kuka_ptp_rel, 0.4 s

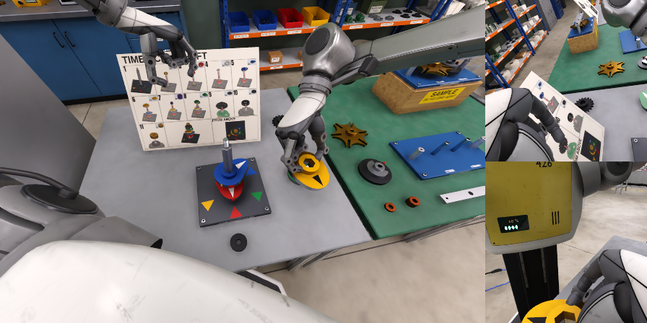R joints 111 32 -114 92 -19 83 99, 394 -11 190, -34 -46 -82, -80 60 0, 23, tips 15 23 122, 17 76 123, 7 48 68, -11 46 60. L joints 22 121 -9 133 127 -42 13, 460 335 276, -11 -20 -97, -89 46 0, 34, tips 14 -16 125, 16 -86 126, 7 -47 80, -11 -44 71. Torso joints 630. Base. Head 22 53. Camera 123 31 520, 55 23 -80, 38 -93 0

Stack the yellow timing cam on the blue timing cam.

R: PTP_REL {A1 0.62, A2 4.35, A3 0.25, A4 3.23, A5 6.16, A6 -8.82, A7 9.58}
R: GRIP(7.7)
L: PTP_REL {A1 0.07, A2 0.03, A3 -0.11, A4 -0.01, A5 0.06, A6 0.03, A7 -0.09}
L: GRIP(33.7)
